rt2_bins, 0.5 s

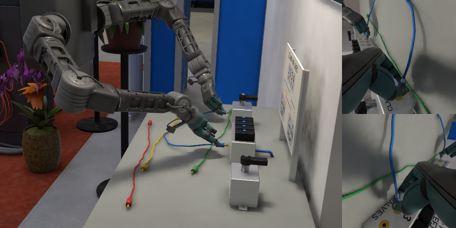R 641 -156 893, 83 -3 -56, -22 90 -38, 3, tips 14 33 124, 16 59 125, 7 45 63, -10 43 56. L 605 202 895, 69 13 -71, 2 98 20, 3, tips 15 -34 124, 17 -59 125, 7 -45 62, -10 -44 55. Base. Camera 816 -1644 1518, -21 92 -33, 97 24 3

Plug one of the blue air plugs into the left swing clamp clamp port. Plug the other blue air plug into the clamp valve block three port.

0 136 128 128 128 128 126 254 128 128 128 128 128 128 128 128 128 128 128 128 136 128 128 128 128 130 255 128 128 128 128 128 128 128 128 128 128 128 128 128 128 128
